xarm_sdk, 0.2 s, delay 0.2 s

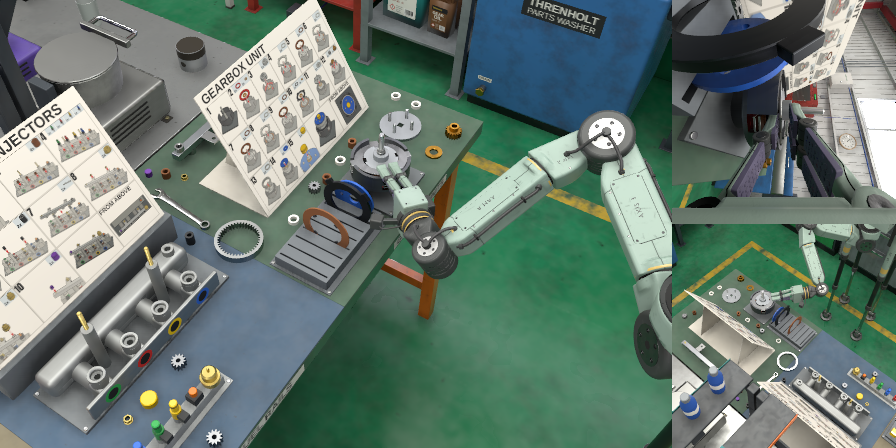R 833 -149 89, 75 -65 -11, 7 -8 99, 12. Base. Camera 378 768 1143, 35 -54 -77, -85 -53 -1
arm.set_servo_cartesian([833.0, -149.3, 89.0, 96.2, -0.6, 49.0])
arm.set_gripper_position(86)
base.move(0.0, 0.0, 0.0)

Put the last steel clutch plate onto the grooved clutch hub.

arm.set_servo_cartesian([816.5, -133.0, 88.5, 96.1, -0.6, 49.0])
arm.set_gripper_position(85)
base.move(-0.1, 0.0, 0.0)
